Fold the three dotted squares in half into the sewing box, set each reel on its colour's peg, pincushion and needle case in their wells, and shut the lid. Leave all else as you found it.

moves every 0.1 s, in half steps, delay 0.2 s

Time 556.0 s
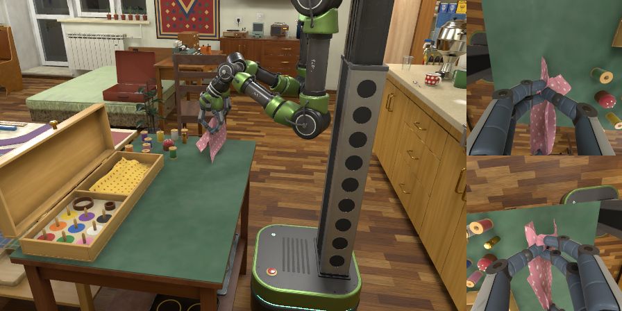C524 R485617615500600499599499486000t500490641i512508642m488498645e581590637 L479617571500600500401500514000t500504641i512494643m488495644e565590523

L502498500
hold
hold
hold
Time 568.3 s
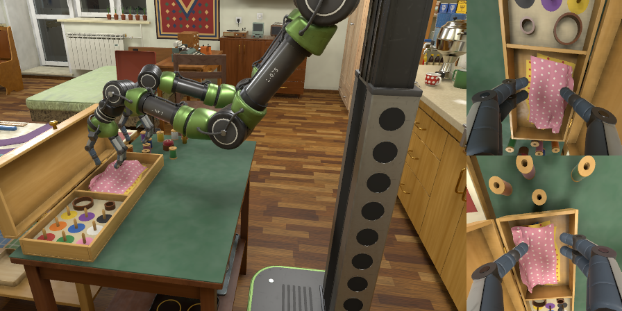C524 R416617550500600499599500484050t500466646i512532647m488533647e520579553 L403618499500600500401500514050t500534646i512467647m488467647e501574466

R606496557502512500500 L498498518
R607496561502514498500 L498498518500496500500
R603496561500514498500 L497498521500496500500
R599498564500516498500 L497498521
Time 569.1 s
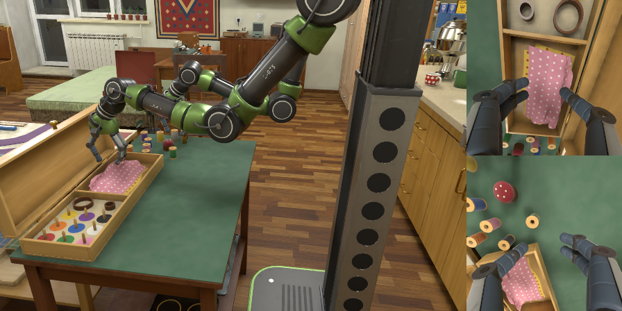C524 R449616570500600499595500468050t500466646i512532647m488533647e549589557 L401618506500600500400500510048t500533646i512468647m488468647e498571469

R591504583500534500500 L497498521500496500500t500499500
R592504587500538498500 L499500520500496500500
R590504587500540498500 L499500520500496500500
R588504587502542498500 L496498519500496500500t500499500i500501500m500501500
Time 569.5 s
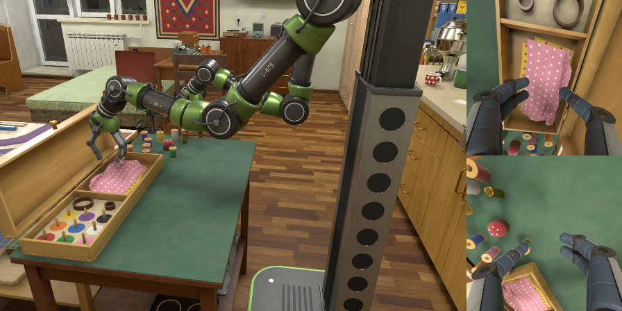C524 R462617582499600500589501454050t500466646i512533647m488533647e558590557 L400617509499600500400499507047t500532646i512468647m488468647e497570471

R582504584502540500500 L496498519500496500500
R577506581502538500500 L498498516
R570504574502536500500 L500498514500496500500
R563504564502532498500 L498496512i500501500
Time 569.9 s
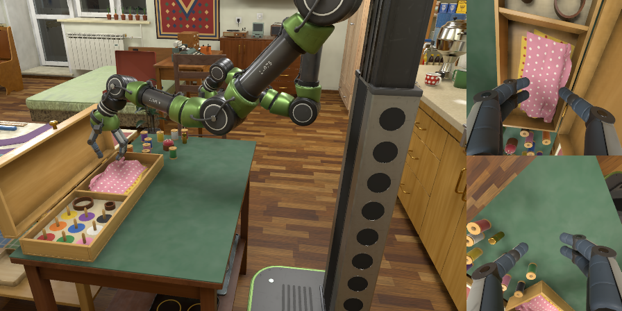C524 R478618598499600499574500432050t500466646i512532647m488533647e568590554 L400618513500600500400500505045t500532646i512469647m488469647e495567474

R553502554502528498500 L499498510
R542502541502522500500 L499500508
R527500525
hold
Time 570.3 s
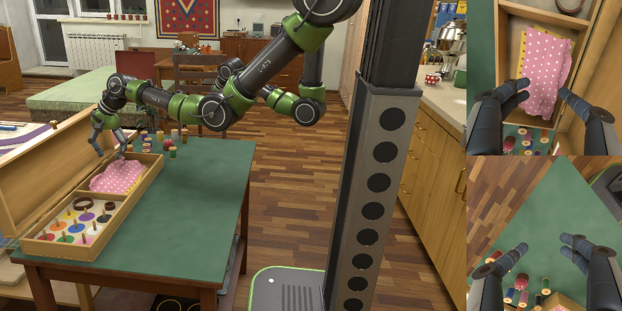C524 R488619608500600499561500421050t500466646i512532647m488533647e569590553 L399618515500600500400500503045t500531646i512470647m488469647e494566475

L502498498
R502498500
hold
hold
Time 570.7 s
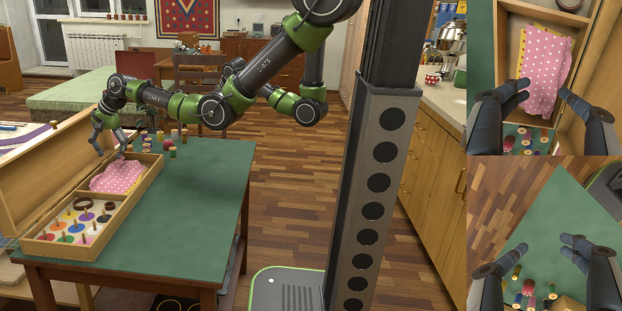C524 R491619612500600500557500418050t500466646i512532647m488533647e570590552 L399618516500600500400500503045t500531646i512470647m488469647e494566475

B500497500
B500489500
B500477500
B500464500
B500453500
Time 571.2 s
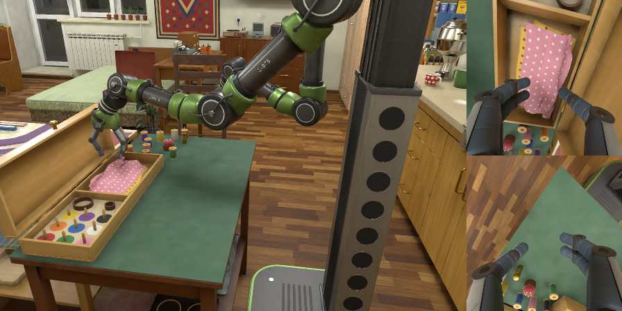C524 R491618615500600501557501418050t500466646i512533647m488533647e571590556 L399618519500600500400500503045t500531646i512470647m488469647e494566480

B500445500
B500441500
B500439500
B500439500
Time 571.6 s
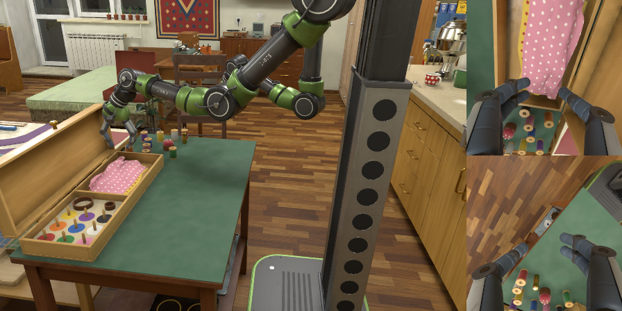C524 R494619635500600500557500418050t500466646i512532647m488533647e572590571 L402618538500600500400500503045t500531646i512470647m488469647e496566495

B500441500
B500447500
B500456500
B500467500
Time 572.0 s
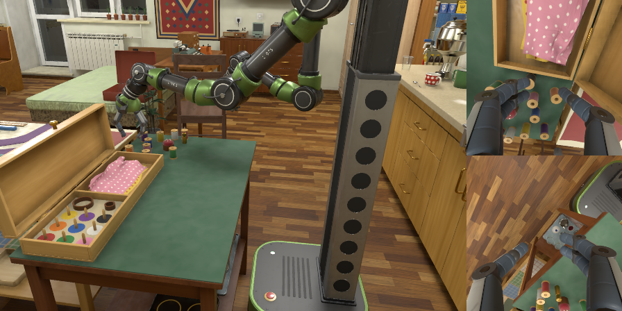C524 R498619662500600500557500418050t500466646i512532647m488533647e576590602 L405618566500600500400500503045t500531646i512470647m488469647e500566525

B500478500
hold
hold
hold
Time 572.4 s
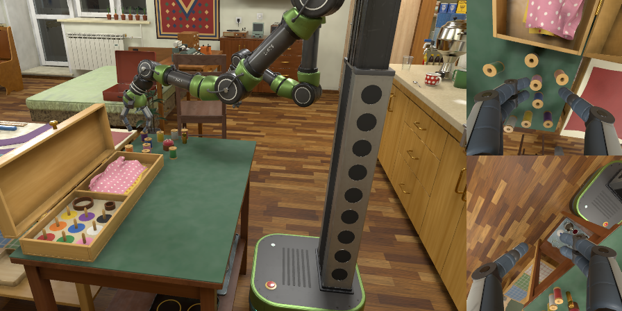C524 R499619672500600500557500418050t500466646i512532647m488533647e578590612 L407618576500600499400500503045t500531646i512470647m488469647e502566535

B500499500
R503504504
R503510506e498510502 Le496506502
R502516502e498518502 L502496502e496514501
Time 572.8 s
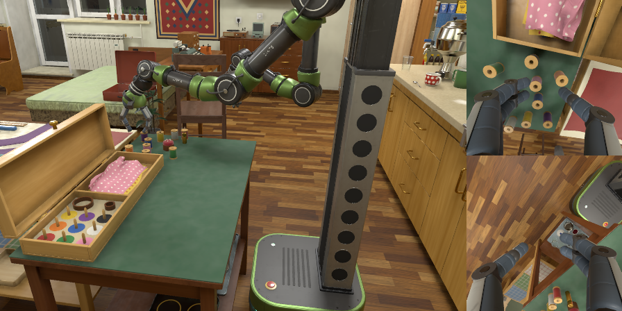C524 R499619671500600501557501418050t500466646i512533647m488533647e578590612 L407618575500600500400500503045t500531646i512470647m488469647e502566535

R502520498e498526502 Le496522501
R501524496e498530502 Le496524501
R501530496e498534502 Le494528503
R502536498e498538502 Le494532503
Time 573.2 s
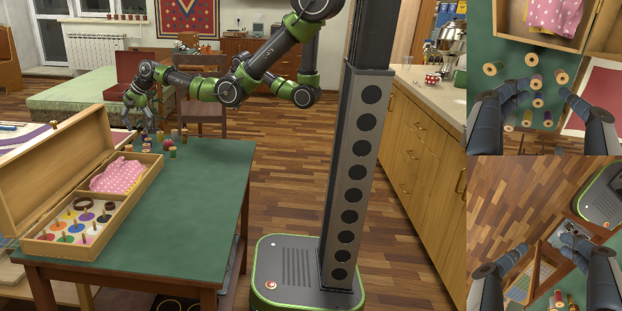C524 R499623672500600500557500418050t500466646i512532647m488533647e578593612 L407618576500600500400500503045t500531646i512470647m488469647e501569535

R502540500e498544502 Le492536503
R502544500e498548502 Le492538503
R502548500e498550502 Le491540505
R502550498e498552502 Le489540506
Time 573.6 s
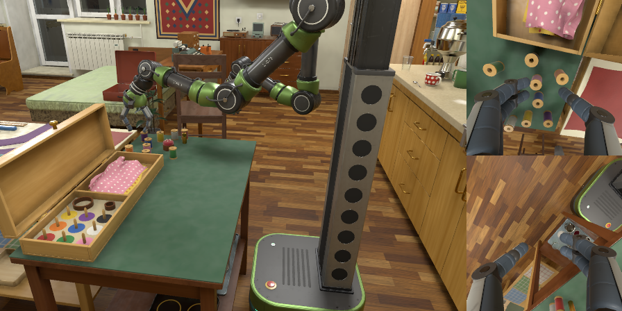C524 R499629672500600500557500418050t500466646i512533647m488533647e578598612 L407618576500600500400500503045t500531646i512470647m488469647e501574536

R502552498e498552502 Le489540506
R502554498e498552500 Le489540506
R500556498e500552500 Le489538506
R502556498e500552500 Le487538506
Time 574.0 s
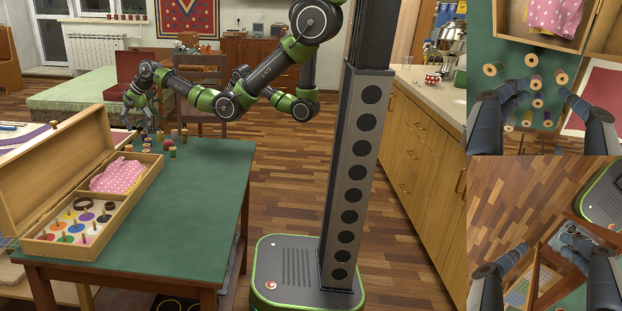C524 R499639672500600500557500418050t500466646i512532647m488533647e578609612 L407617576500600500400500503045t500531646i512470647m488469647e499583536

R502554498e498552500 Le487538506
R502552500e498554500 Le487538506
R500550500e498554502 Le485536508
R500548500e496554503 Le485536508
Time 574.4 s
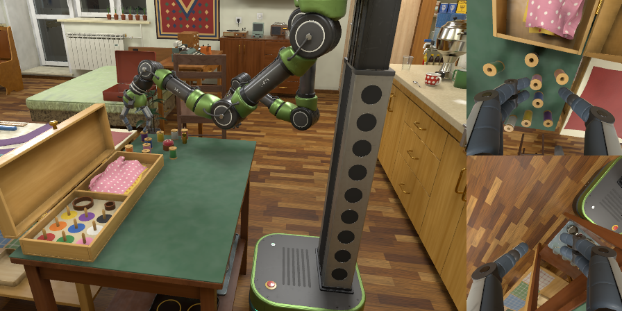C524 R499648672500600500557500418050t500466646i512532647m488533647e578618612 L407617576499600500400499503045t500531646i512470647m488469647e498589537

R502544498e496554503 Le485534508
R502540498e496550503 Le485532508
R502536498e496544503 L502500498e487528506
R502532500e496536503 Le489522506
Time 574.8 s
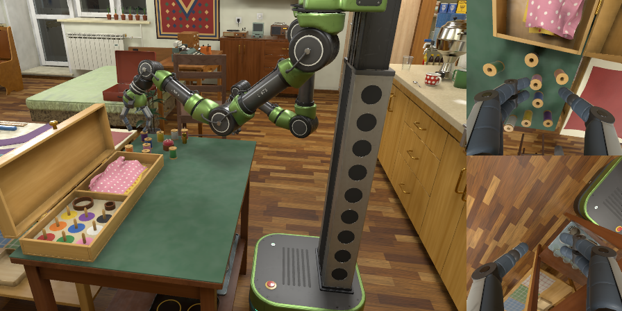C524 R499655672500600500557500418050t500466646i512532647m488533647e578625612 L407617576499600500400499503045t500531646i512470647m488469647e496594538

R502526500e498528502 Le490516503
R502520500e498520500
R502514498e498514500
hold
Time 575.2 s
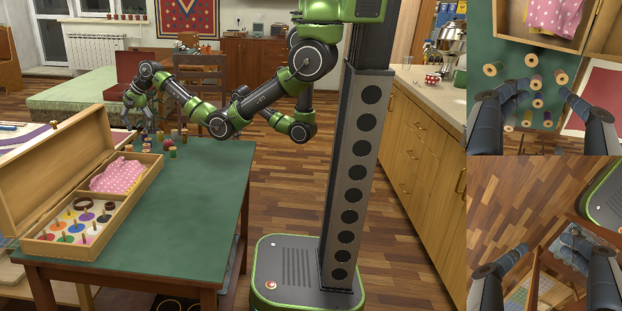C524 R499661672500600500557500418050t500466646i512532647m488533647e578632612 L407617575500600500400500503045t500531646i512470647m488469647e494599539

hold
hold
L500502498
L488510502500502500500
L472522506500504500500
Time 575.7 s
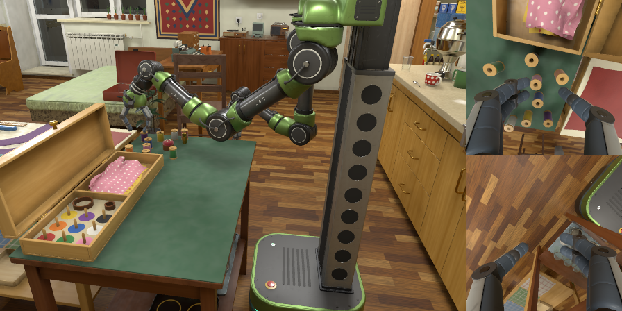C524 R499662672500600500557500418050t500466646i512532647m488533647e578633612 L407617575500600500400500503045t500531646i512470647m488469647e494600539

L457534510500508500500
L449542511500508500500
L451546510500508500500
L461546507502506500500
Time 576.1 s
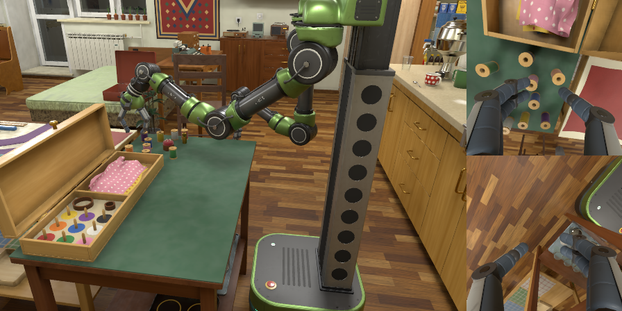C524 R499662672500600500557500418050t500466646i512532647m488533647e578633612 L402622577500600499400500506045t500531646i512470647m488469647e491596540

L476546503502504502500
L490546499
L498546498
L500544498
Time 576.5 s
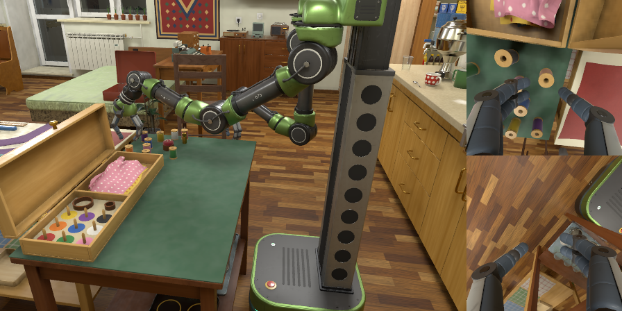C524 R499662672500600500557500418050t500466646i512532647m488533647e578633612 L395630578501600500400501509045t500531646i512470647m488469647e488594540

L502540498
L502532500
L502518500
hold
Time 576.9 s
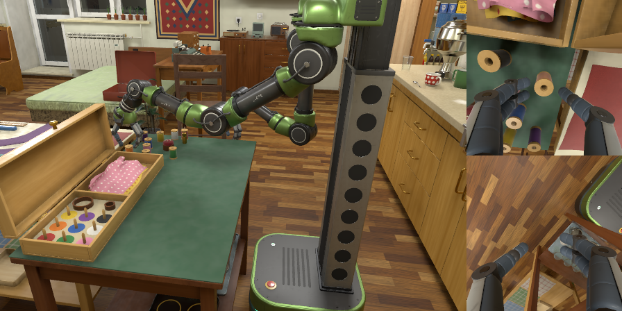C524 R499662672500600500557500418050t500466646i512532647m488533647e578633612 L395637578500600500400500509045t500531646i512470647m488469647e489595539

L502500498
hold
hold
hold
hold
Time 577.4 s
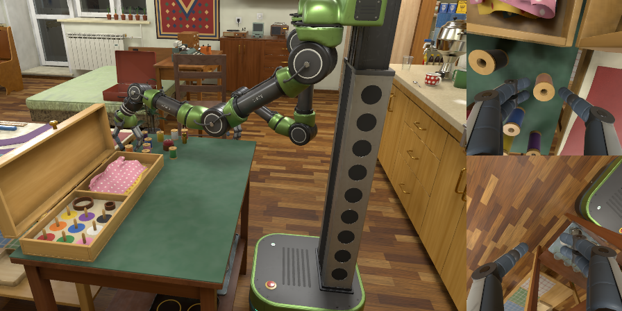C524 R499662672500600500557500418050t500466646i512532647m488533647e578633612 L395639578500600500400500509045t500531646i512470647m488469647e490595539

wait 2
Lt500494500i500505500m500506500
L500500498
Lt500494500i500505500m500506500
Lt500494500i500505500m500506500
L502498498t500494500i500505500m500506500
Lt500494500i500505500m500506500
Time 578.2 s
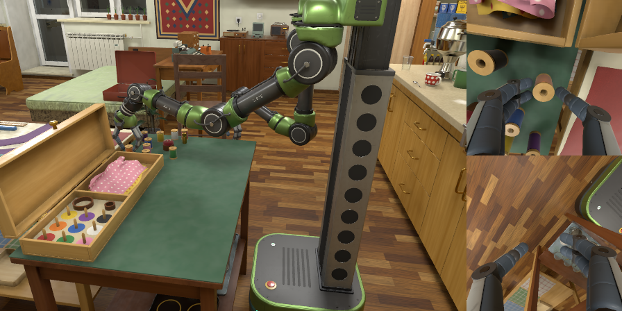C524 R499662672500600500557500418050t500466646i512532647m488533647e578633612 L395639578500600500400500509033t500525646i512475647m488475647e489595539

Lt500494500i500505500m500506500
Lt500497499i500502499m500502499
Lt500493497i500505498m500505498
Lt500489495i500508497m500508497
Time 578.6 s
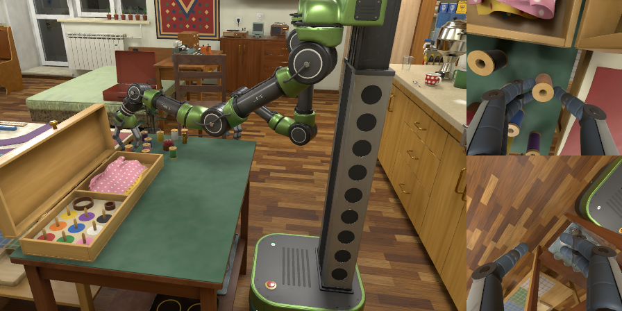C524 R499662672500600500557500418050t500466646i512532647m488533647e578633612 L395639578500600500400500509025t500521646i512478647m488480648e490595539

Lt500488495i500509497m500509497
Lt500489496i500510497
Lt500490497m500509497
hold
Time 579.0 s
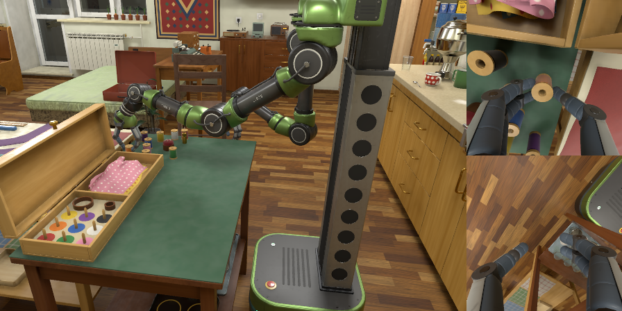C524 R499662672500600500557500418050t500466646i512533647m488533647e578633612 L395639578500600500400500509023t500519645i512478647m488480647e490595539

hold
L504486497
L504474497
L506460497
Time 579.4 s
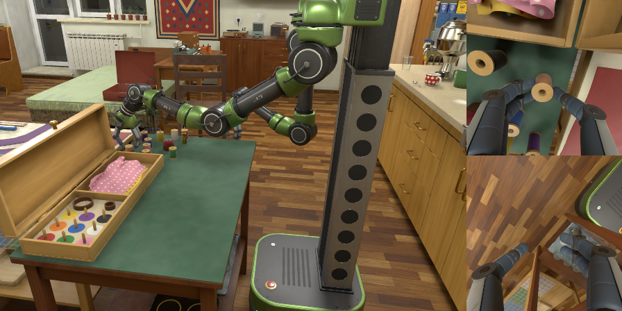C524 R499662672500600500557500418050t500466646i512532647m488533647e578633612 L395639578500600500400500509023t500519645i512478647m488480647e490595539

L506452497
L508448497
L513446494
L531444478
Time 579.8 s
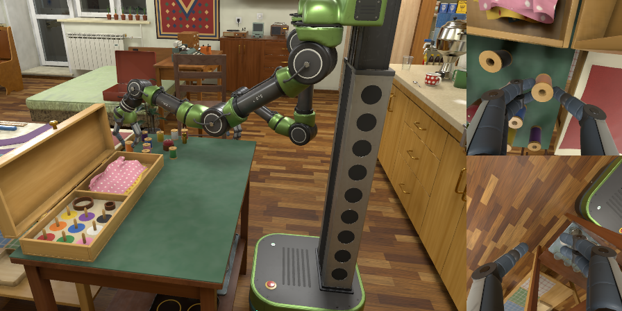C524 R499662672500600500557500418050t500466646i512532647m488533647e578633612 L395633578500600500400500509023t500519645i512478647m488480647e489595539

L551442457500496500500
L566446431500494498500
L571454412500490498500
L560466401498488498500
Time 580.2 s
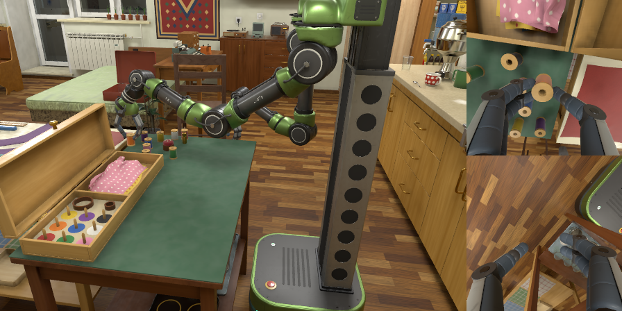C524 R499663672500600500557500418050t500466646i512533647m488533647e578633612 L401624574499600500400499508023t500519645i512478647m488480647e492600537

L543480398498486498500
L528488393498484498500
L519492387500482498500
L515494381500478498500
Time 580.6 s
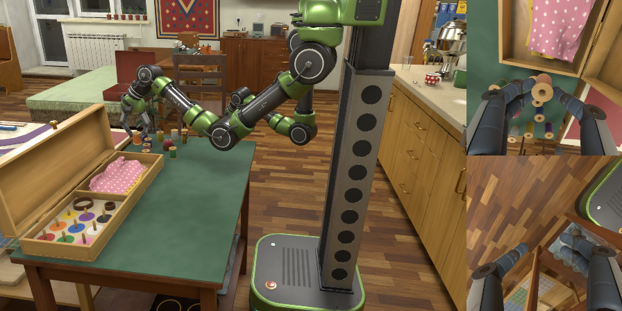C524 R499662672500600500557500418050t500466646i512532647m488533647e578633612 L409618560499600500400499502023t500519645i512478647m488480647e496606531

L512494377500476500500
L508496374500476500500
L504496374500476500500
L498496375500476498500
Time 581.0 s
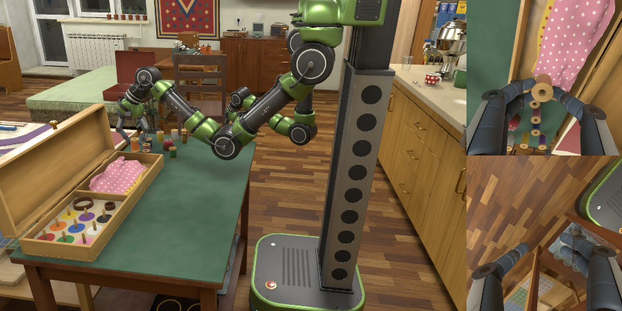C524 R499662672500600500557500418050t500466646i512532647m488533647e578633612 L412617538500600500401500489023t500519645i512478647m488480647e498611521

L494496378498476498500
L490498380498476500500
L488498380498478500500
L488500380500478500500
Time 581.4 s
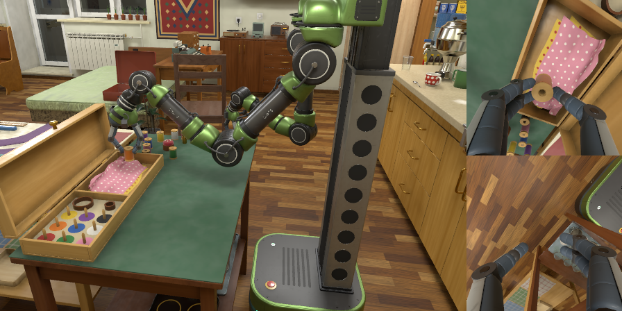C524 R499662672500600500557500418050t500466646i512533647m488533647e578633612 L411617517500600500403500475023t500519645i512478647m488480647e497611512

L486498379500476500500
L486500377500476500500
L486498379498476500500
L487498383498478500500
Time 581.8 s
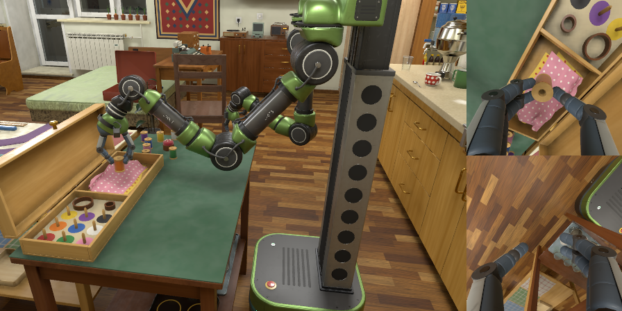C524 R499662672500600500557500418050t500466646i512532647m488533647e578633612 L409617497500600500407501462023t500519645i512478647m488480647e495610504

L488500391498480500500
L489500399498482502500
L488500407500484502500
L487500417500486500500
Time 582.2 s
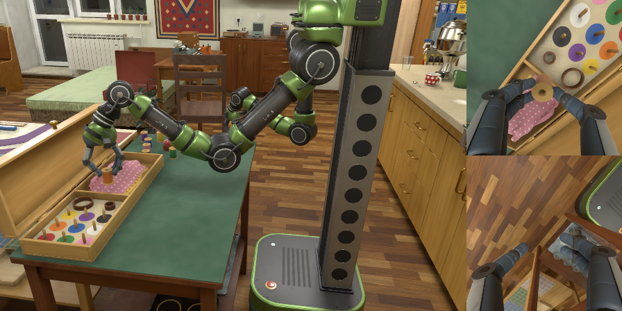C524 R499662672500600500557501418050t500466646i512532647m488533647e578633612 L406617477501600500413501451023t500519645i512478647m488480647e493607496

L484500425500486500500
L482500438498490500500
L481500450498492502500
L488498469
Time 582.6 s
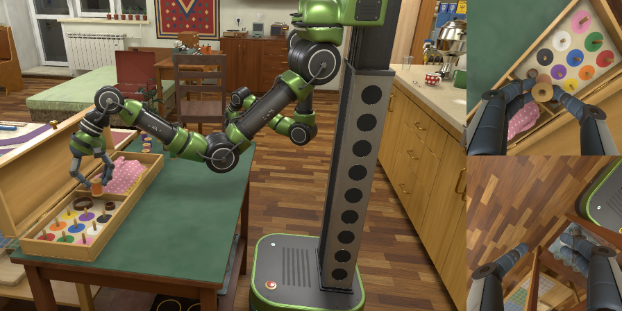C524 R499662672500600500557501418050t500466646i512532647m488533647e578633612 L404617464501600501417501444023t500519645i512478647m488480647e491604491

L494498487
L499498496
hold
hold
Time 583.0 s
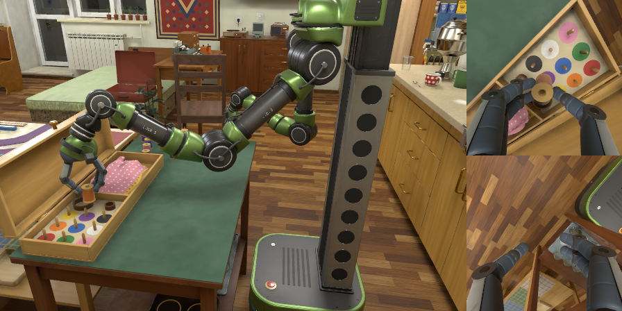C524 R499662672500600500557501418050t500466646i512532647m488533647e578633612 L401618458500600500419500441023t500519645i512478647m488480647e490602488

L502498502
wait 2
L503498504
hold
L503498504
hold
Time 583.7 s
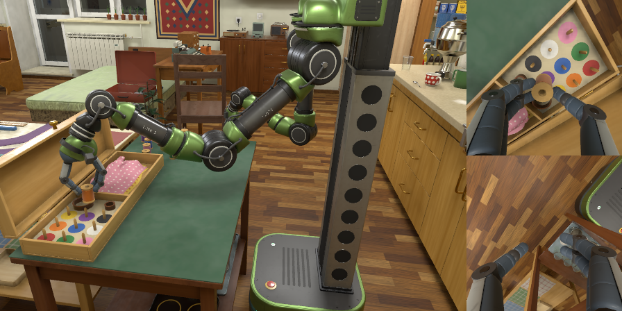C524 R499662672500600500557501418050t500466646i512532647m488533647e578633612 L401618458500600500419500441023t500519645i512478647m488480647e490602488

hold
hold
L487500494
L472502486500498500500
L454506474
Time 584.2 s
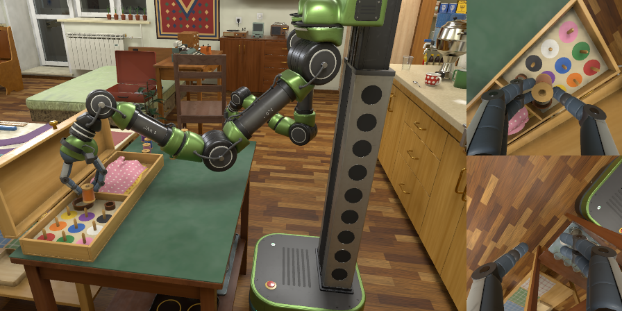C524 R499662672500600500557501418050t500466646i512532647m488533647e578633612 L401618458500600500419500441023t500519645i512478647m488480647e489602488

L443508467
L437508464500498500500
L437508464
L445508467500496502500
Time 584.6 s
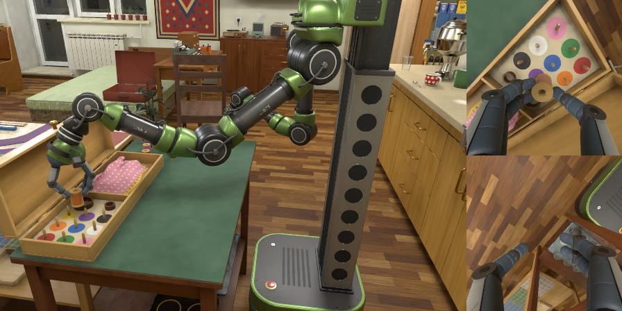C524 R499662672500600500557501418050t500466646i512532647m488533647e578633612 L393619454500600500420500440023t500519645i512478647m488480647e486596486

L456506473
L474502483
L487498494t500491497i500511496
hold
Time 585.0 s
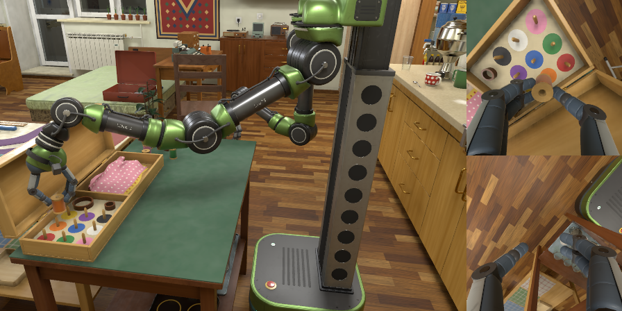C524 R499662672500600500557501418050t500466646i512532647m488533647e578633612 L384621448501600500421501439023t500519645i512478647m488480647e479585483

hold
L502498502
hold
L500502502
L498506502
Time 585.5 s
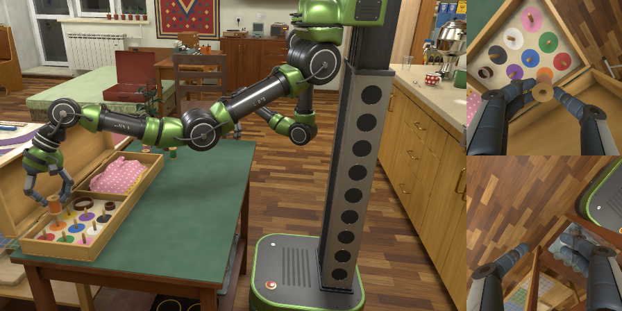C524 R499662672500600500557501418050t500466646i512532647m488533647e578633612 L383621448500600500421500439023t500520645i512479646m488481646e478583483

L494510503
L495514505
L495518505
L498520502
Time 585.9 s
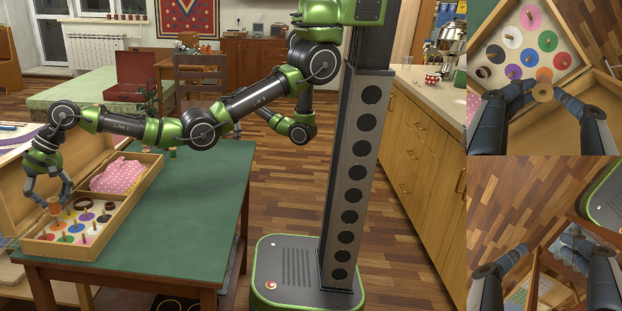C524 R499662672500600500557501418050t500466646i512532647m488533647e578633612 L382623448500600500421500439023t500520645i512479646m488481646e477583483

L502520502
L502520500
L502522500
L502522500
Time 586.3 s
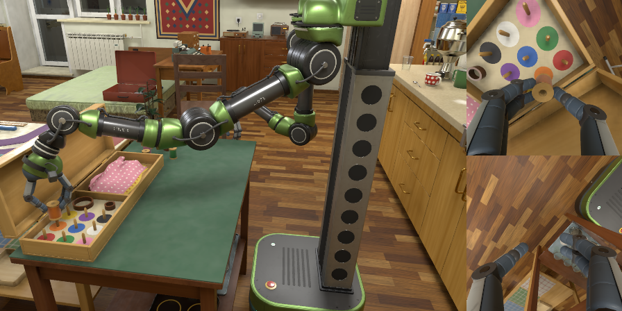C524 R499662672500600500557501418050t500466646i512532647m488533647e578633612 L381627448500600500421500439023t500520645i512479646m488481646e478583483

L502522502
L504520501
L504518501
L502514502
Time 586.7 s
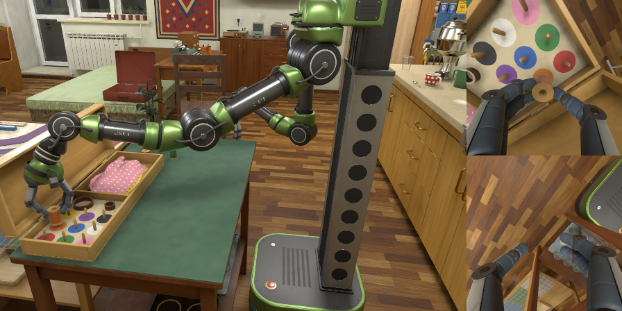C524 R499662672500600500557501418050t500466646i512532647m488533647e578633612 L381630448500600500421500439023t500520645i512479646m488481646e478583483

L502508500
hold
hold
hold
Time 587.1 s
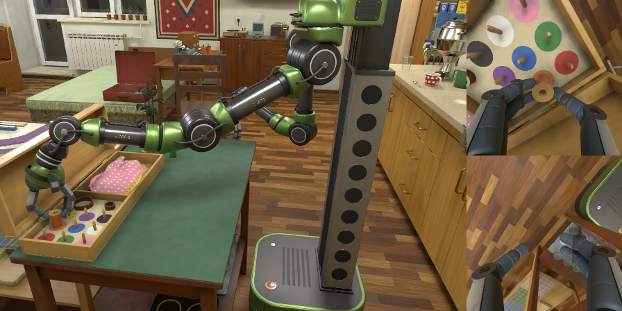C524 R499662672500600500557501418050t500466646i512532647m488533647e578633612 L381633448500600500421500439023t500520645i512479646m488481646e478584483

L502498502
Lt500495499i500505499m500504499
Lt500499500i500501500m500501500
Lt500501500i500498500m500498500
Lt500502500i500497500m500497500
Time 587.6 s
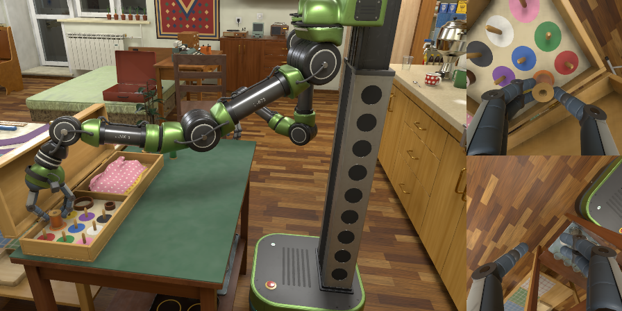C524 R499662672500600500557501418050t500466646i512532647m488533647e578633612 L381633448500600500421500439024t500521646i512479646m488481646e478584483

Lt500503500i500496500m500496500
Lt500505500i500495500m500495500
Li500497500
Lt500503500i500499500m500497500
hold
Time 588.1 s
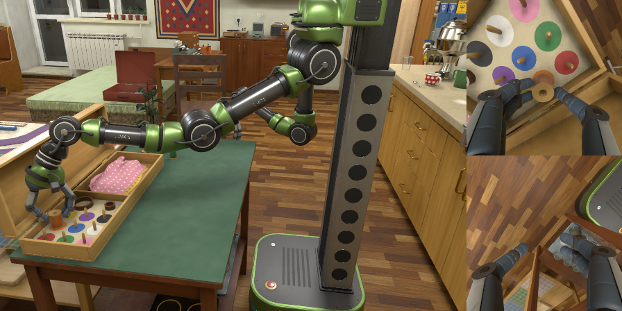C524 R499662672500600500557501418050t500466646i512532647m488533647e578633612 L381633448500600500421500439035t500526646i512473646m488475647e478584483

Lt500501500
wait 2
L504482501
L506466503t500501500m500499500
L509452505
L511452509
L512462515500502500500
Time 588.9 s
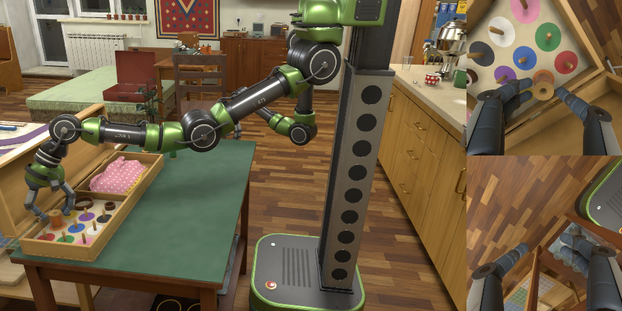C524 R499662672500600500557501418050t500466646i512532647m488533647e578633612 L381630449500600500421500439037t500528646i512473646m488473647e478584483

L517474522i500499500
L523482533500506498500
L528486545500508498500
L534488560500510500500
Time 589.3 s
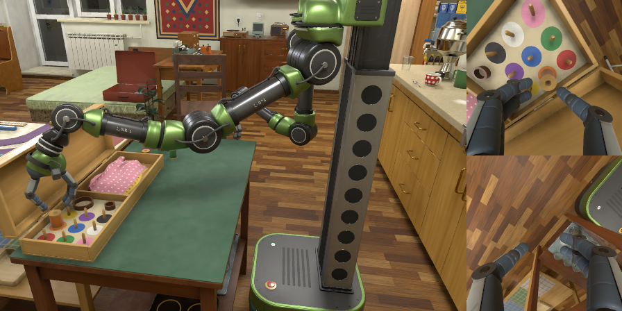C524 R499662672500600500557501418050t500466646i512532647m488533647e578633612 L383624451500600500420500440038t500528646i512473646m488473647e480587485

L538488572500512500500t500501500i500499500m500499500
L541490585500514500500
L544490593500516498500
L548492603500518498500
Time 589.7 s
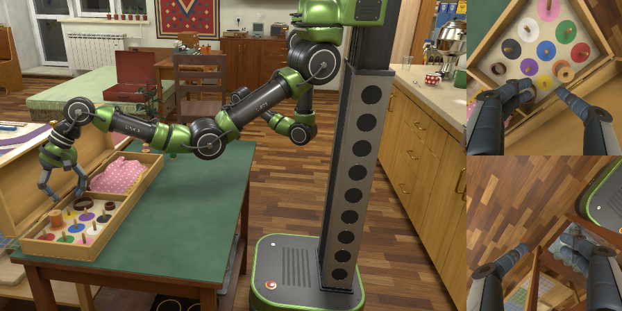C524 R499662672500600500557501418050t500466646i512532647m488533647e578633612 L389622461500600500417500445039t500529646i512472646m488473647e484596490

L550492608500520500500m500499500
L551492614502520500500
L552492620502522500500
L551494625502522498500
